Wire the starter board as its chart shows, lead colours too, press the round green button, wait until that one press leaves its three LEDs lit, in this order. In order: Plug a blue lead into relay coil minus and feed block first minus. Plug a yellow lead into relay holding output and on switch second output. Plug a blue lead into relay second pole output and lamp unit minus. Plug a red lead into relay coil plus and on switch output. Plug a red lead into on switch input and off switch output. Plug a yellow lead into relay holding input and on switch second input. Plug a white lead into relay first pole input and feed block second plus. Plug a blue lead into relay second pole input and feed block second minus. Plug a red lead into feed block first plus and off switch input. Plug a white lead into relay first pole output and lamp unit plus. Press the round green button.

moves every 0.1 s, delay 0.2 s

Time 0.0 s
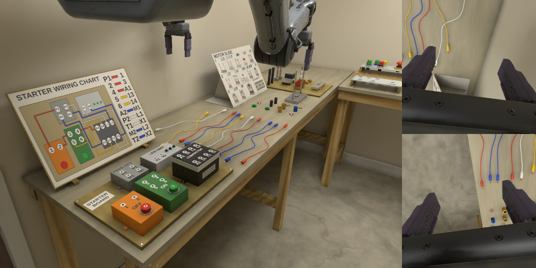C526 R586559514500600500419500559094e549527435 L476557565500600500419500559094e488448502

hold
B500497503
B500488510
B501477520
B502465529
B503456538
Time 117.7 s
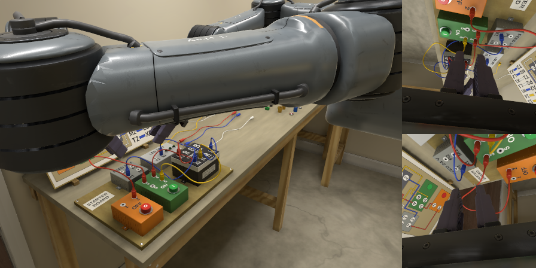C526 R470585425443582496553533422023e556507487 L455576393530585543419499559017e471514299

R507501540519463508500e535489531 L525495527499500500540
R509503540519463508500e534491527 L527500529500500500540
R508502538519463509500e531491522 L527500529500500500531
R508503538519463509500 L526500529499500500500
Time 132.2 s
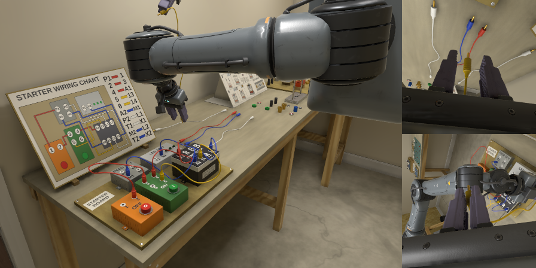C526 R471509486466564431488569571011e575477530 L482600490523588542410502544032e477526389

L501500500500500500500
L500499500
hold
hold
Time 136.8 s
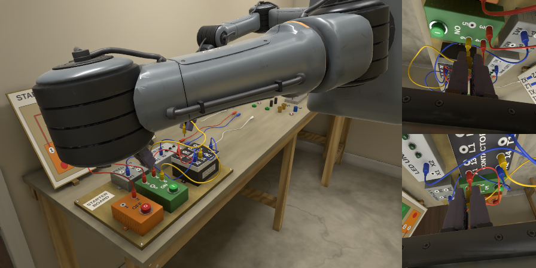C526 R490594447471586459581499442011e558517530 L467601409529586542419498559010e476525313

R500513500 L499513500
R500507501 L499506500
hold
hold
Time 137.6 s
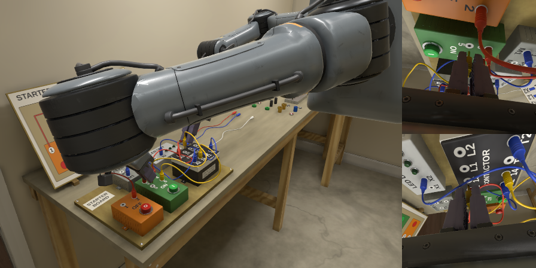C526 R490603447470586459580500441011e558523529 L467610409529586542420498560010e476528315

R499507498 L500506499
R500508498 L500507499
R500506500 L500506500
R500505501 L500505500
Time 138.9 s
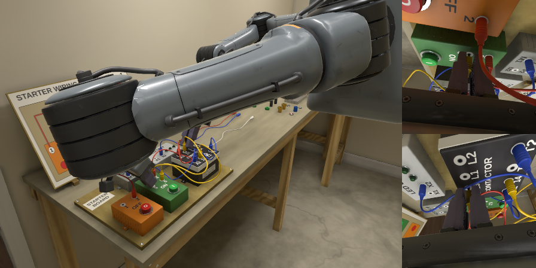C526 R490607446470586459580500441011e557526529 L467615409528586543419497559010e476530315

R506513502 L504511496497500500500
R506513502 L504510495
R506511501502500497500 L504510495497500500500
R506510501502500498500 L504509496
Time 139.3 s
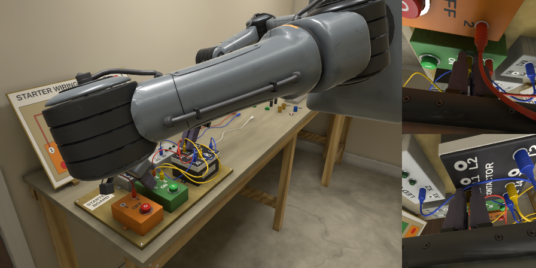C526 R490608447471587460581499441011e557526528 L467616409529586542419498559010e476531315

R503506501501500500500 L502506498499500501500
R501502500500500501500 L501502501500500501500
R500501500 L500501501500500501500
hold
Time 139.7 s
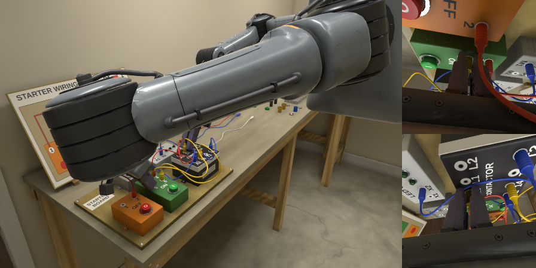C526 R490608447470587460581500441011e557526528 L467616408529586543419498559010e476531315

hold
L500500500500500500500
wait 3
R500501500500500500510 L500500500500500500510
R500501500500500500507 L500500500500500500507
hold
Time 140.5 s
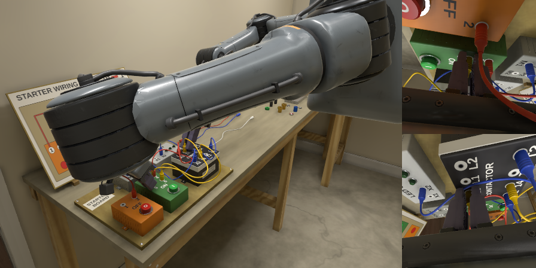C526 R490608447471587460581500441011e557526528 L467616408529586542419498559010e476531315

hold
hold
hold
hold
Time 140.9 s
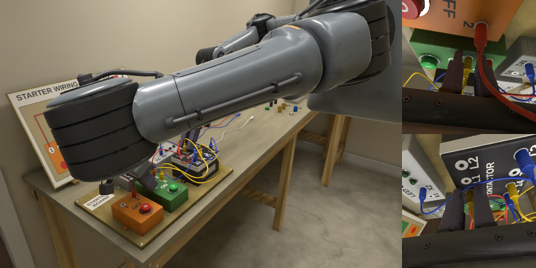C526 R489608447470587460581500441018e557526528 L467616409529586542419498559019e476531315

R501500500 L500499500
R502497502 L499496498
R504489505 L496489495
R506480508500498502505 L494480492
R507472511501493504500 L494470491
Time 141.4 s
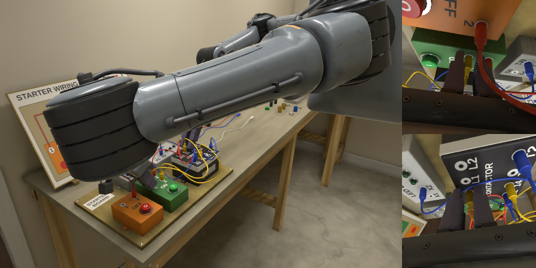C526 R491606448470587460581500441018e559525529 L466613407529586542419498559017e477530314

R507467512504486508500 L495460492
R505463512507477514500 L496450495
R505466513509470517500e520476512 L498443499e499489497
R505475516510467520500e523482511 L500442501e500476497
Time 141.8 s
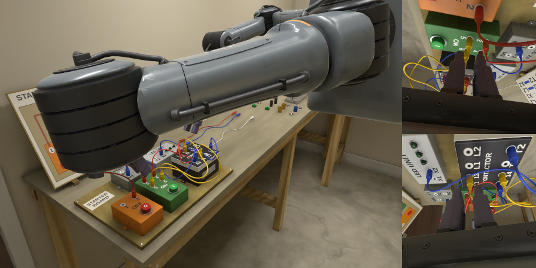C526 R493594452468585458588511455023e564520533 L464599404528586542419498559017e478525311

R506485519511466522500e527490512 L502447503500500500540
R507495521512466522500e528494512 L504458507500499500540
R508501523512466523500 L507474514500498499540
R508503524512466523500 L510489520499497499540e494492512
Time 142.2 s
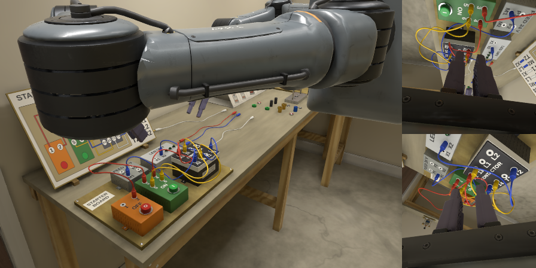C526 R496584461464581454588546513023e577511540 L464573406527586543419497558018e478514309

R509505523513466523500 L511497524499497499540e492492514
R507507522513467524500 L511499524500497499528e493497514
R507512521514467525500 L511500524500497500500e493501515
R507518520515468525500 L511501524500496500500
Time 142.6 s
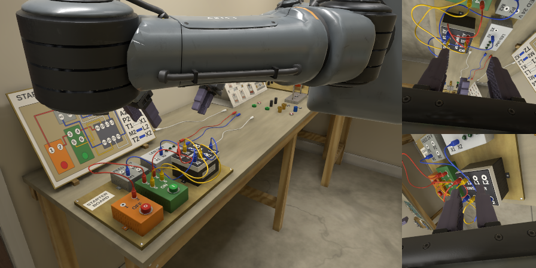C526 R499586471460576449547565560023e590512544 L469570415527586543416499554057e475511315

R507523520515469525500 L511500524500496500500
R506525519515469526500 L511500524500496500500
R506527518515469527500 L510500524500496500500
R505532515515470527500e505509500 L510500523499497499500
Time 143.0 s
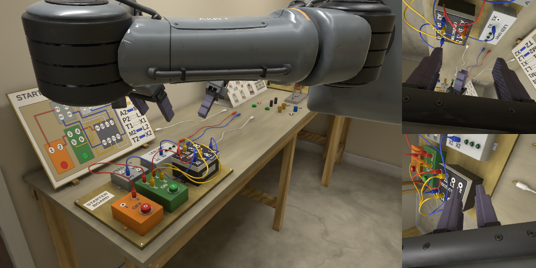C526 R502596480456572446488555583023e597516545 L474570426524586544413499549075e472512323

R504537512515471527500e498510499 L510500520499497499500
R503541509516473526500e492514498 L507500515500497500500
R503540506514477523500 L505500510
R502530503510483517500
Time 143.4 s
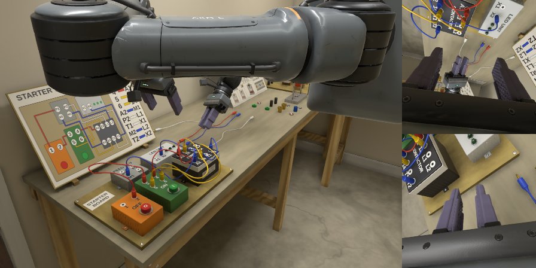C526 R504612486453566442436520574023e597521544 L478570435522587545411500545075e469512330

R500517503506490510500 L500500502
R500507502503496505500
hold
hold
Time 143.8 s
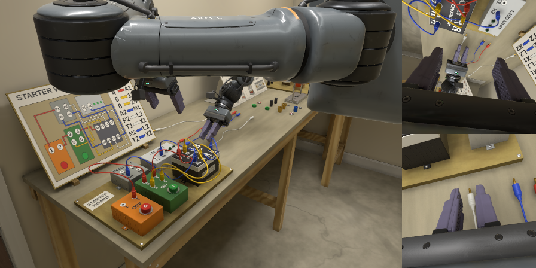C526 R505621487452564440422500562023e594525544 L478570436522587545411500545075e469512332

hold
R499500500
hold
R499503498498499501500
R499506497496499503500
R499510496493498505500
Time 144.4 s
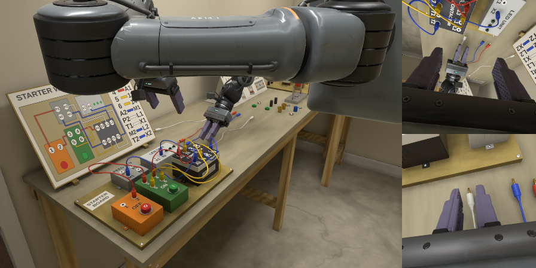C526 R505621487452563440422500562023e594526543 L478570436522586545411500545075e469512331

R498513496491498506500
R498513496493498505500
R500512498496499503500
R500509500
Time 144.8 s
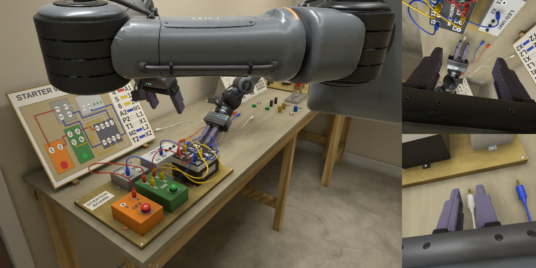C526 R504626485449553432420501560023e592533542 L478570436522587545411500545075e469512331

R500507500
hold
R500501500
R500501500500500500478
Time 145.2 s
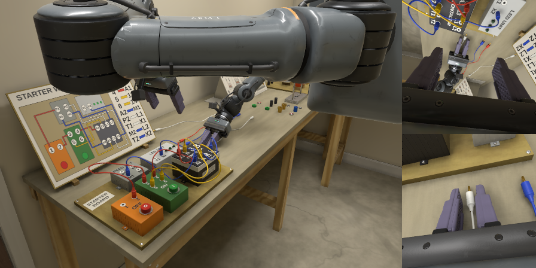C526 R504629485449550431420501560022e591535541 L478570436522586545411500545075e469512331

hold
hold
hold
hold
hold
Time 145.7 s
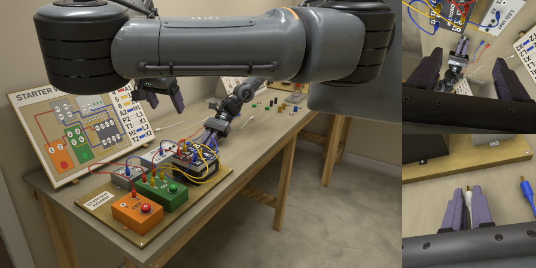C526 R504629485449550430420500560011e591535541 L478570436522586545411500545075e469512331

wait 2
R501495499501500499500
R501487499502501497500
R498472500502502494500
R495459499500503491500
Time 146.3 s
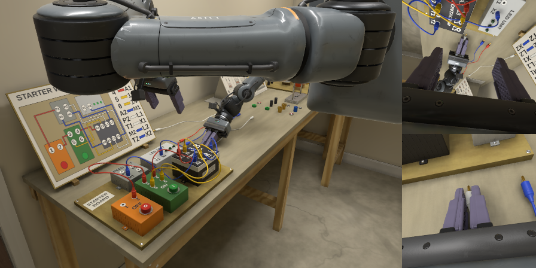C526 R504629485449551431420501560011e592535541 L478570436522586545411500545075e469512331

R492449497497506488500e508471506
R491444495493509484500e506472504
R489442493491511481500e503475503
R488441493490512480500e500476502
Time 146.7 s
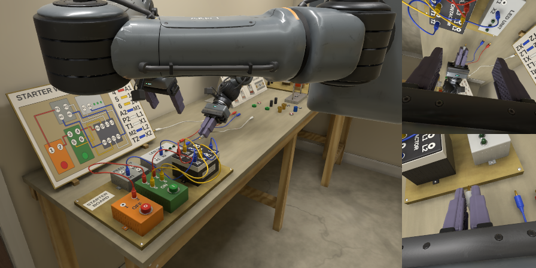C526 R502609484452558434426514566011e596521544 L478570436522586545411500545075e469512331

R489441492490512480500e498477501
R487440492490513480500
R487442492490513479500
R488443492490512479500 L501500501
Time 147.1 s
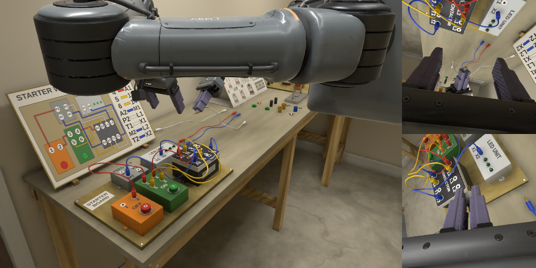C526 R497582481458562434448544573011e596511545 L478570436522586545411500545075e469512331

R489446494491511482500 L504501508
R491452495493509485500 L509502516
R494461496495507490500e493483496 L515503525
R496469497497504494500 L518504532
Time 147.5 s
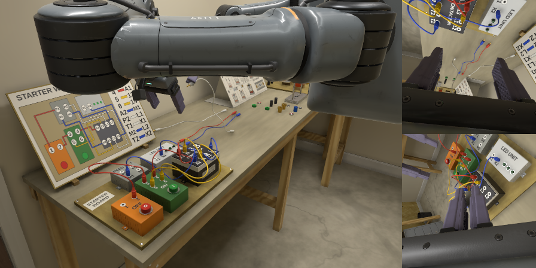C526 R492558478464564432478565573011e591503543 L480570439522587545411500545075e468513335

R499475499499502497500 L520505536500499500500
R499478500 L519506536
R500477500 L516510529
R500474500 L512516522
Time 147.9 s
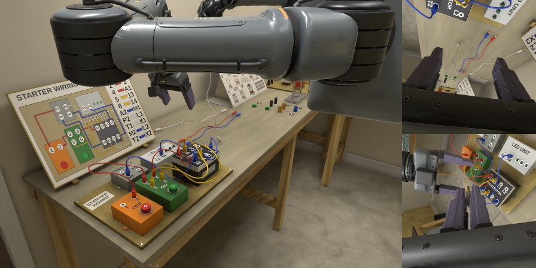C526 R490545477466564431487569571011e590498542 L487572451522587545410500544075e467514346

R499464500 L508521514
R500455500 L504524508e501508507
R500449499 L503525505e501510505
R500449500 L502523504
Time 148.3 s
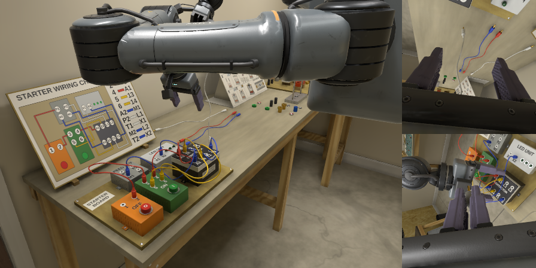C526 R490530477466564432487569571011e590492541 L492580462522587545410500544075e468518358

R500460500 L502517503
R499474499e498486495 L501510502
R499488500e500491497 L500505501
R500496500
